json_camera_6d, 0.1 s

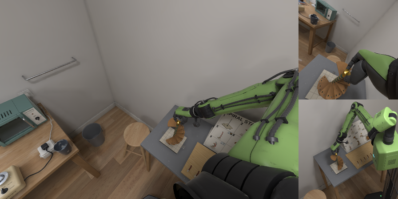R 180 134 730, -1 69 73, -73 -50 47, 9, tips 12 30 125, 17 65 125, 7 45 69, -11 42 62. Base. Head -29 46. Camera 859, 0 -70 -72
{"arm": {"position": [0.180, 0.134, 0.730], "rotation": [-0.687, 0.525, -0.502, -0.727, -0.501, 0.470], "gripper": 0.009, "thumb": [0.012, 0.030, 0.125], "index": [0.017, 0.065, 0.125], "middle": [0.007, 0.045, 0.069], "ring": [-0.011, 0.042, 0.062]}, "base": [0.000, 0.000, 0.000], "head": [-0.499, 0.801]}

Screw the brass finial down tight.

{"arm": {"position": [0.180, 0.135, 0.730], "rotation": [-0.688, 0.525, -0.502, -0.726, -0.502, 0.470], "gripper": 0.009, "thumb": [0.016, 0.028, 0.124], "index": [0.016, 0.066, 0.124], "middle": [0.007, 0.045, 0.069], "ring": [-0.011, 0.042, 0.062]}, "base": [0.000, 0.000, 0.000], "head": [-0.498, 0.801]}
